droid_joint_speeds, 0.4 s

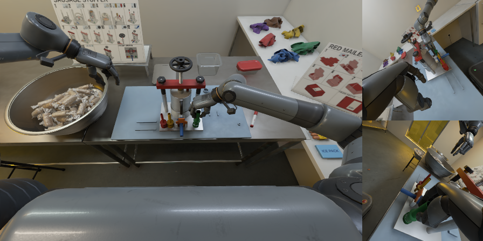R joints 40 64 -55 121 86 -50 -29, 471 -88 127, 1 3 -100, 12 99 3, 13, tips 17 33 123, 25 63 124, 6 61 125, -14 43 56. L joints 103 86 -125 87 -23 58 88, 546 296 275, 0 0 -100, -20 98 0, 25, tips 17 -18 124, 26 -75 125, 6 -44 75, -13 -40 66. Torso joints 775. Base. Head 0 58. Camera 118 -1 654, 52 0 -85, -1 -100 0

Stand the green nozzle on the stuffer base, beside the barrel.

[-0.02, -0.02, -0.02, -0.03, -0.03, 0.02, -0.03, 1.00, 0.000, 0.000, 0.000, 0.000, 0.000, 0.000, 0.000, 0.000, 0.000, 0.000, 0.000, 0.000, 0.00, 0.00, 0.00, 0.01, 0.00, 0.00, 0.01, 0.74, 0.000, 0.000, 0.000, 0.000, 0.000, 0.000, 0.000, 0.000, 0.000, 0.000, 0.000, 0.000, 0.000, 0.000, 0.000, 0.000, 0.00, 0.00]
